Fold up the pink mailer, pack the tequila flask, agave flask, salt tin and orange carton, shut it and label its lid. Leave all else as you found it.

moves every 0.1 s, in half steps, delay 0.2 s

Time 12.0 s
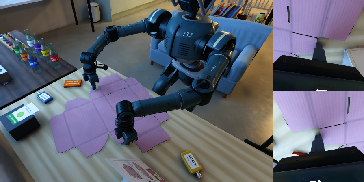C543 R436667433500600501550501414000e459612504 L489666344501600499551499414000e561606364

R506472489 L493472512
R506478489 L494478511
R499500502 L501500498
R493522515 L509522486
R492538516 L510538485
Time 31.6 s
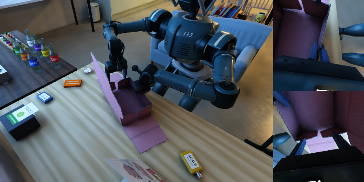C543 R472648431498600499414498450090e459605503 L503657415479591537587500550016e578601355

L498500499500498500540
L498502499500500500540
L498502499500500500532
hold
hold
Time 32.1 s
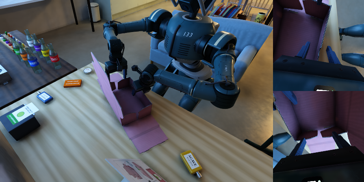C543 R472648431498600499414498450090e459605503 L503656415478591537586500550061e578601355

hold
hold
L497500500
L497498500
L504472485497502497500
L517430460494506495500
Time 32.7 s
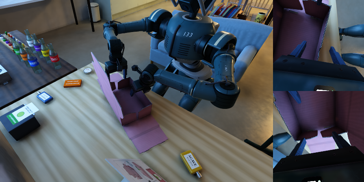C543 R472648431498600499414498450090e459605503 L503656416478591536586500551080e578601355

L526416436488518496500
L530440422483536499500
L531468412479550501500
L530490406476558501500e528484494
L529500405473562501500
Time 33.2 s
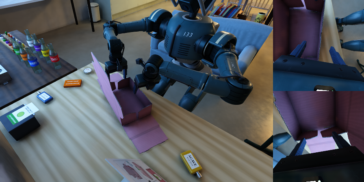C543 R472648431498600499414498450090e459605503 L510640399487595529596505528080e586593353

L528500402472564503500
L527502401473564501500
L525504397474562500500
L523510387475562495500
L520514377478564489500
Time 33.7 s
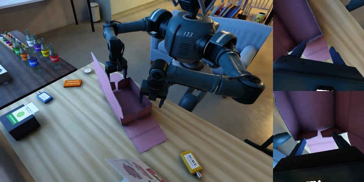C543 R472648431498600499414498450090e459605503 L518640373496599510595507468080e593592351

L520520371477564487500e503496500
L518524370477564487500
L520536371475560483500
L523556380474554479500
L518552411480538481500
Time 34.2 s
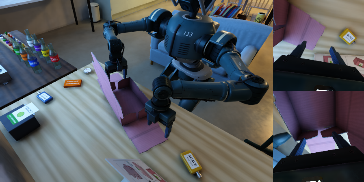C543 R472648431498600499414498450090e459605503 L523643342505599491565490425080e595592351

L507528457488518490500
hold
hold
L497502500500500500500
L500520500
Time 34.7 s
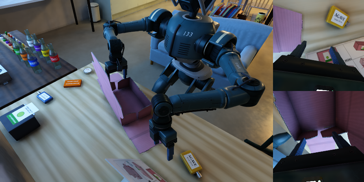C543 R472648431498600499414498450090e459605503 L526651327512597477545474415080e593594351

L503552503
L503566503
L502552501
L499534502
L496520502
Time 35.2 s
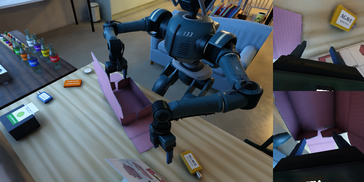C543 R472648431498600499414498450090e459605503 L527662328512597477545474415080e593598351

L494510508
L490506515
L489506517
L490506512
hold
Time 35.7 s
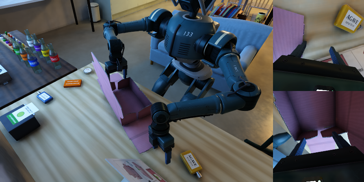C543 R472648431498600500414498450090e459605503 L526664330512596476545474415079e593599351

hold
L493500505504500501500
L493492505506500502500
L493486505511500506500
L493482505516502508500
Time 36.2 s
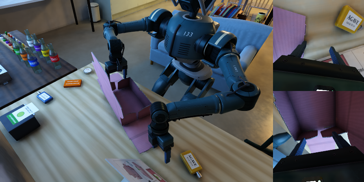C543 R472648431498600500414498450090e459605503 L526663330512597478546475415079e593599351

L492480506524502512500
L491478511529500516500
L487480515530500517500
L485482519530500517500
L483484525529500516500
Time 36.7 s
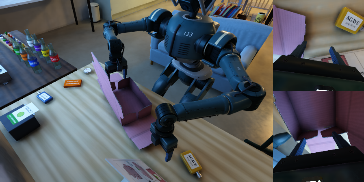C543 R472648431498600500414498450090e459605503 L526658331503600495547494412079e596599351

L480488530527500514500
L478498534529502516500
L477508538529500516500
L475516544530500514500
L472512547527500514500e496514499
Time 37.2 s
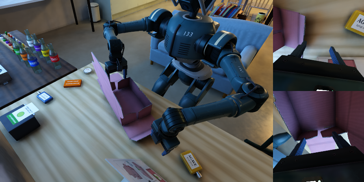C543 R472648431499600500414498450090e459605503 L522654337488597520545523414079e599600350

L473500545525500513500e496506499
L471490548525500513500e497506500
L470484553525500513500e497512500
L467478556527500514500
L465476559527500514500
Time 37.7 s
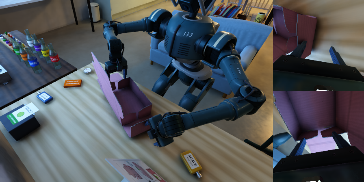C543 R472648431499600500414499450090e459605503 L515654350477587544541550423080e599604351

L464476563525500513500
L464480563520500511500
L465488562515502507500
L466496557
L467502556502500501500
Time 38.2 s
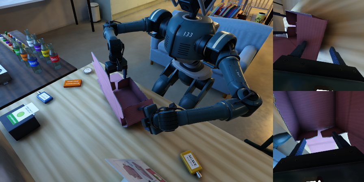C543 R472648431499600500414499450090e459605503 L507648367467572561534569436080e597608351

L469510554
L471516551
L482514532
hold
hold
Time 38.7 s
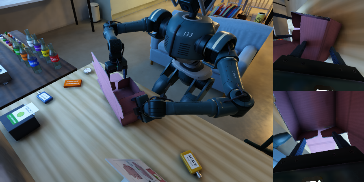C543 R472648431499600500414499450090e459605503 L499649381467571562533571437080e592610352

hold
L498508496488500493460e490482500
L498514496475500487460e484472500
L495520493462496487460e482466500
L493528489452492489460e482462500
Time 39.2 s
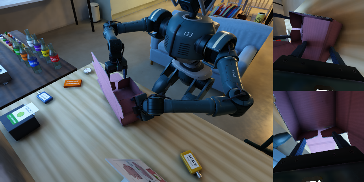C543 R472648431499600500414499450090e459605503 L499650381469575558535566433073e591609352

L489530486447490495490
L487532484443490500460
L487530481444490506460
L489522478448492510460
L492512478456496510460
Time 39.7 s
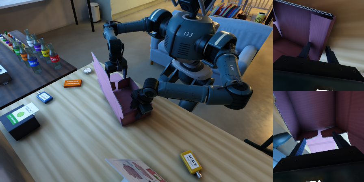C543 R472648431499600499414499450089e459605503 L497657378470595509545523414041e585598353

L491502480461498510500
L493498484474498507500
L495496491488500506500
R499522502501498498500 L494496498
hold
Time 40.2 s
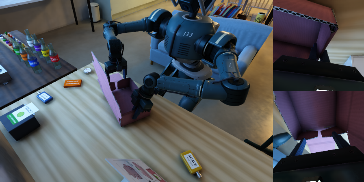C543 R472648431499600500413499450089e459605503 L496659374464591481547500412011e583596353

hold
hold
hold
hold
hold
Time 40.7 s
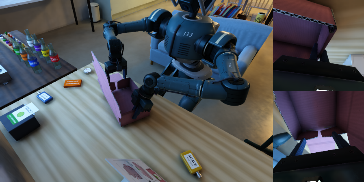C543 R472648430499600499414499450089e459605503 L496658373463591480546499411009e583595353

hold
L494498501
hold
L494502501502500501507
L494516501
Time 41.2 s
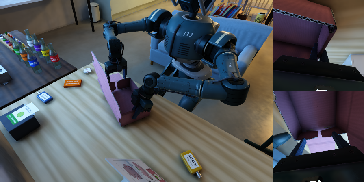C543 R472648430499600499414499450089e459605504 L496658373464591480546499411008e583595353

L494532501
L496538502500498500507
L497550503
L500550503
L500550503503500497500
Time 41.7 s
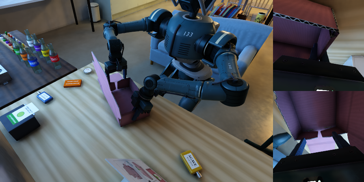C543 R472648430499600499414499450090e459605503 L496661373462590480546500411010e583597353

L500546503
L500546503
L500548503
L500548503
L500546503
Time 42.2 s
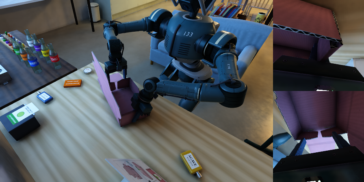C543 R472648431499600499414499450090e459605503 L496664373462591480546500411010e582599354

hold
hold
R497522500
R497518500503500500490 L500542503502500501490
R497506500 L500534503
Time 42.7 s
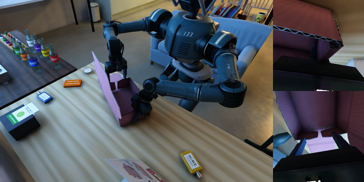C543 R472648431500600499414499450089e459605503 L496665373463591480546499411010e582599354

R495488509501498498500 L500526503
R488462537500490500500 L499524504
R484452564500476500500
R479468576500456500500
R474486577501442498500
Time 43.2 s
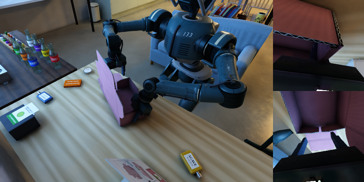C543 R471643436500600500417500445079e458604507 L496665373463591480546500411009e582599353

R470496578501436498500
R466502576504434498500
R464506566511436499500
R463508558516436500500e505488538
R459512554517436501500e505478535
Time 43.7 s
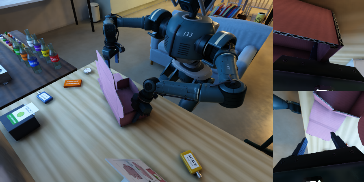C543 R464640458500600501458501409079e458602528 L496665373463591480546499411009e582599353

R455516551517438501500e506486531
R456520547517436501500e506498528
R458530546518436500500
R455544549521438499500
R459550544521448499500
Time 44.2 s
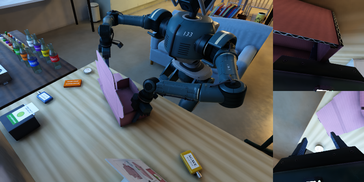C543 R452645473492599515522517404079e460600539 L496665373463591480546499411009e582599353

R474532525514470499500
hold
hold
hold
hold
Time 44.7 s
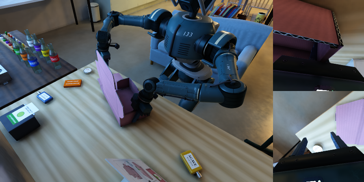C543 R446652479488597523545526415079e460601541 L496665373463591480546499411009e582599353

hold
R500504497
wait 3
R497534497
R495564496500502500500
R497564497
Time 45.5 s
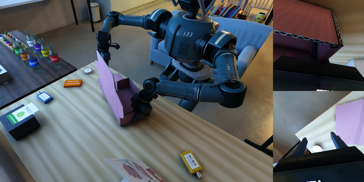C543 R446652479488597523545526414079e460602541 L496665373463591480546499411009e582599353

R498542496
R500526497
R501514496
R504508488
R508508481
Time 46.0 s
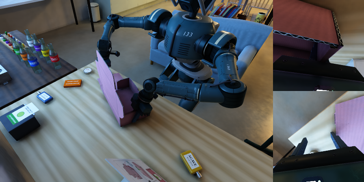C543 R446664478488597523544526414079e460606540 L496665373463591480546499411009e582599353

R508508481
hold
hold
R504502493497500497500
R504496493495500496500
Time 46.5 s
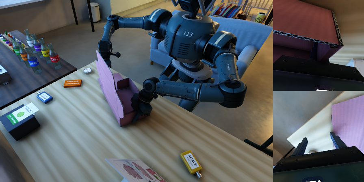C543 R447664477488596524543526414078e460606538 L496665373463591480546499411009e582599354

R504488493489498494500
R502482491484498492500
R504480488476498488500
R507478485471498484500
R508478481470500483500
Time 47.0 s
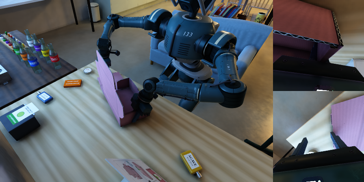C543 R447662476492598516544518412078e461605543 L496665373463591480546499411009e582599353

R511480478470500483500
R513484472471498484500
R515488469471498484500
R519498464471500484500
R522508461471500484500
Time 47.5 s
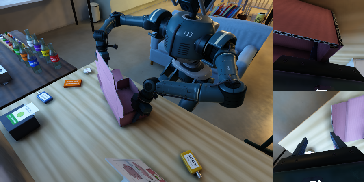C543 R449656473504600492545491411078e464605550 L496665373463591480546499411009e582599353

R523512456473498486500
R522510454473498486500 L500524503
R524500452475500487500e500504497
R526490449475500487500
R527482445473500486500
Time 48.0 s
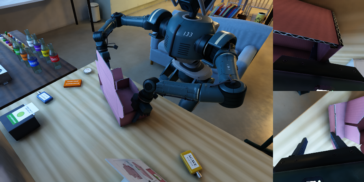C543 R454657463517593467542463417079e465607553 L496665373463591480546500411009e582599353

R530480442473500486500
R532476436473500486500
R534474433476500485500
R533480434480498489500
R531488437487498494500
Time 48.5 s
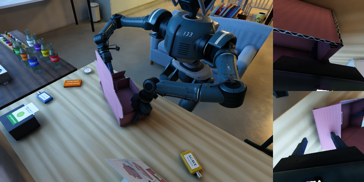C543 R461652448527579445536439429079e465610551 L496665373463591480546500411009e582599353

R531496440493500496500
R528502443e485502455
R528510443
R526516446
R515514466
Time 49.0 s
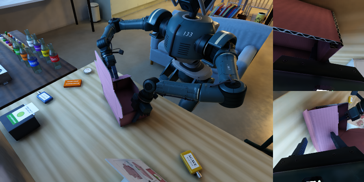C543 R470648432532571437532429437079e461613540 L496665373463591480546500411009e582599353

R504506488
hold
hold
R497508500513500506460
R496514502525500513460
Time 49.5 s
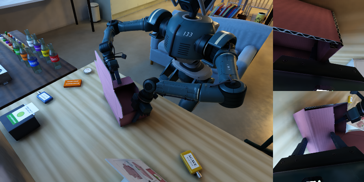C543 R474650424532571437532429437080e460614534 L496665373463591480546500411009e582599353

R492520501532504524460
R487524500535508533490
R482528500534510543490
R479532501532510549460
R475528503529510550460 L500524503500500500500
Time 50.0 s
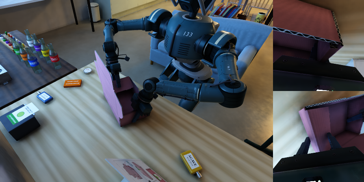C543 R472655425509591459542460419053e457607521 L496665373463591480546500411009e582599354

R475520503523508547460
R476510504516506544464
R476504504512504539500
R480500502508502525500
R488496498503500513500
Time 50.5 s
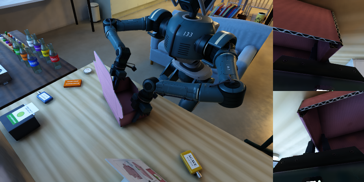C543 R467659426470593478545494411017e458603509 L495665373463591479548499412009e582599354

L500524503502504501500
R491498498
hold
hold
hold
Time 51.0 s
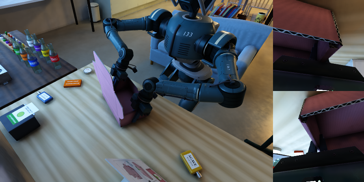C543 R466659427464591481546499411009e458601506 L495665373463591480548500412009e582599354

hold
hold
hold
hold
hold
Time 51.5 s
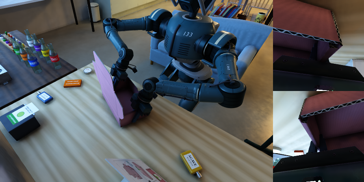C543 R466659427464591481546500411008e458601506 L495665373463591480548500412009e582599354

R493516496499502502507
R494530498
R496538499
R496550499502502501507
R497554500
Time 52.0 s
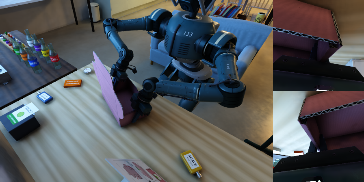C543 R465660427463590479546499411009e458602507 L495665373463591479548500413009e582599354

R500548500504502498500
R500546500
R500550500
R498548499
R498548499
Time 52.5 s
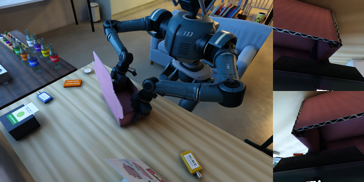C543 R465665427463591480546499411010e458604506 L495665373463591479548500412009e582599354

hold
R498550499
hold
hold
R498528499500502503540 L502514504500504500540
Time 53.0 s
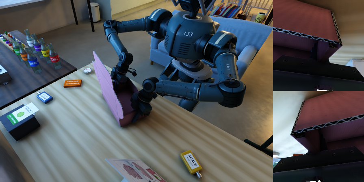C543 R465665427464591480546499411009e458605506 L495665373463591479548500412009e581599354

R498510499500502503540e500494497 L500506503500504500540
R497502497502502504540 L502500501500504503540
R497492497501502506540 L500486500500502503540
R497454497499500504540 L500444500499500502540
R497414500499500502540 L500400497499500502539
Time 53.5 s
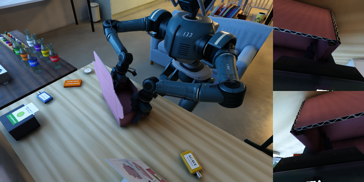C543 R465664427463591482546500411035e458603506 L496664373463591480547500412037e582599354

R492398509500502500538 L508384491502494501500
R484410520501500498500 L521400478504486498500e527450499
R468440539505496491500 L545438457511466496500
R452470559510494485500 L568472439518446494500
R439498569514494480500 L582498428519438492500
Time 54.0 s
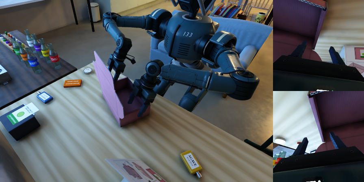C543 R462643430464591481546500411080e458593509 L499639370465591479554502416080e586588353

R432512574514492480500 L592510422519438492500
R430522577512492479500 L599518420519438492500
R428524576512492482500 L599522423519438492500e575510499
R427526574512494482500 L599526423519438492500
R428526576511494483500 L597528422518438491500
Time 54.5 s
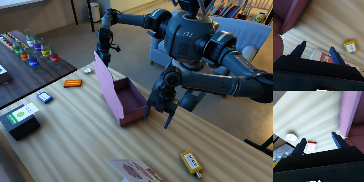C543 R445643449482598489552500415086e458594528 L523640350482597482591509460080e605589351

R428524576510494485500 L592530425518438491500
R425524576511494486500 L591532427519438492500
R427520574509494489500 L585532427518438494500
R432516568506496492500 L576530433516442493500
R457510543504498495500 L545518457509464495500
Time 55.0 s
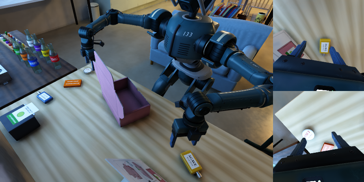C543 R425650469497600498558500418086e459597537 L548647330497600494598504519080e621593352

R486504514 L514508486
hold
L499500502500500500500
hold
hold
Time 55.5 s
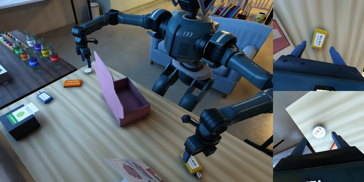C543 R418651477500600500559500419086e460598539 L556651322500600500592500540080e624595353

hold
hold
R500500500
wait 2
L502540501500506500500
L502578501500512500500
R500500500 L502578501500510500500e496512499
L502554501
L500526500
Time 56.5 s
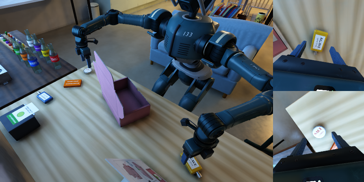C543 R418651477500600500559500419086e460598539 L556659322500600500593500536080e624597353

L500510500
hold
hold
hold
hold
L500500500500500500466
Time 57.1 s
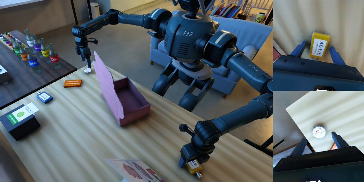C543 R418651477500600500559500419086e460598539 L556666323500600500594500534080e623598353

hold
hold
hold
hold
hold
hold
